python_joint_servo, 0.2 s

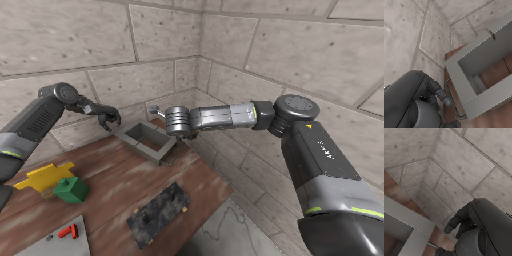R joints 110 35 -100 110 -121 97 -53, 557 -165 119, 14 11 -98, 64 -77 0, 14, tips 15 27 124, 15 67 126, 6 44 74, -10 40 66, -22 39 59. L joints 90 15 -53 44 75 -71 -30, 726 110 119, 0 0 -100, -64 77 0, 14, tips 15 -26 125, 15 -67 125, 6 -44 74, -10 -40 66, -22 -39 60. Torso joints 155. Base. Camera 185 -34 527, 69 -32 -65, -36 -93 8
right.servo_j([1.924, 0.619, -1.744, 1.917, -2.115, 1.697, -0.918])
right.gripper.move(0.014)
right.move_thumb(0.015, 0.027, 0.124)
right.move_index(0.015, 0.067, 0.126)
right.move_middle(0.006, 0.044, 0.074)
right.move_ring(-0.010, 0.040, 0.066)
right.move_little(-0.022, 0.039, 0.059)
left.servo_j([1.575, 0.263, -0.933, 0.767, 1.318, -1.237, -0.525])
left.gripper.move(0.014)
left.move_thumb(0.015, -0.026, 0.125)
left.move_index(0.015, -0.067, 0.125)
left.move_middle(0.006, -0.044, 0.074)
left.move_ring(-0.010, -0.040, 0.066)
left.move_little(-0.022, -0.039, 0.060)
torso.move(0.155)
base.move(0.000, 0.000, 0.000)

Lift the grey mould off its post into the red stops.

right.servo_j([1.907, 0.615, -1.755, 1.910, -2.133, 1.684, -0.912])
right.gripper.move(0.007)
right.move_thumb(0.015, 0.035, 0.122)
right.move_index(0.016, 0.059, 0.124)
right.move_middle(0.006, 0.044, 0.073)
right.move_ring(-0.010, 0.040, 0.065)
right.move_little(-0.021, 0.039, 0.059)
left.servo_j([1.564, 0.256, -0.932, 0.753, 1.317, -1.225, -0.542])
left.gripper.move(0.007)
left.move_thumb(0.015, -0.034, 0.123)
left.move_index(0.016, -0.059, 0.123)
left.move_middle(0.006, -0.044, 0.073)
left.move_ring(-0.010, -0.040, 0.065)
left.move_little(-0.021, -0.039, 0.059)
